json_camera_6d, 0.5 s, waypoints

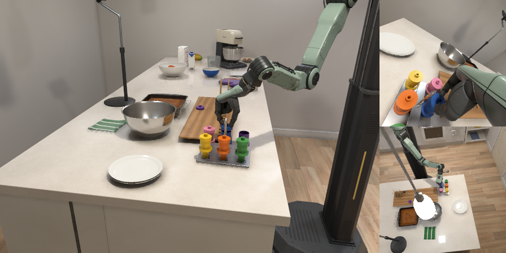R 149 -19 1222, -1 93 38, -83 -21 51, 13, tips 20 33 149, 21 75 151, 8 54 76, -14 51 68. Base. Camera 588, 0 -92 -38
{"arm": {"position": [0.149, -0.019, 1.222], "rotation": [-0.557, 0.309, -0.771, -0.830, -0.213, 0.515], "gripper": 0.013, "thumb": [0.020, 0.033, 0.149], "index": [0.021, 0.075, 0.151], "middle": [0.008, 0.054, 0.076], "ring": [-0.014, 0.051, 0.068]}, "base": [0.000, 0.000, 0.000]}

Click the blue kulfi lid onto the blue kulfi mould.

{"arm": {"position": [0.151, -0.013, 1.227], "rotation": [-0.557, 0.320, -0.766, -0.831, -0.210, 0.516], "gripper": 0.000, "thumb": [0.020, 0.040, 0.147], "index": [0.022, 0.067, 0.149], "middle": [0.008, 0.054, 0.077], "ring": [-0.014, 0.050, 0.070]}, "base": [0.000, 0.000, 0.000]}
